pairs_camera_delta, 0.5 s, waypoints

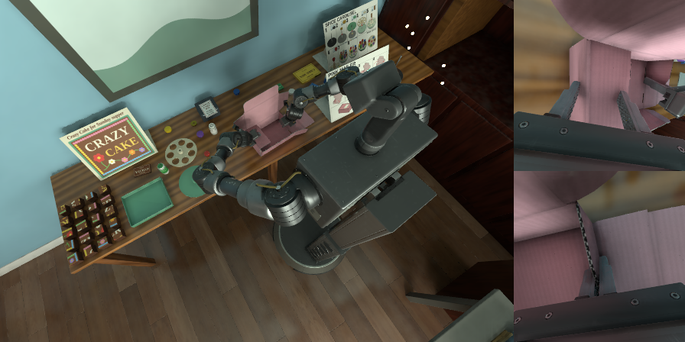R 171 -290 1435, -15 11 98, 82 -54 18, 3. L -15 -190 1330, 28 -17 94, 79 -51 -33, 58. Base. Camera 1219, -6 -41 -91

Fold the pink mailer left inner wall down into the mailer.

R: position x=+0 y=+4 z=+9 rotation rx=-0.5 ry=+0.1 rz=-0.3 grip=+2 | L: position x=+6 y=+5 z=+22 rotation rx=-8.5 ry=-16.1 rz=+0.8 grip=-3
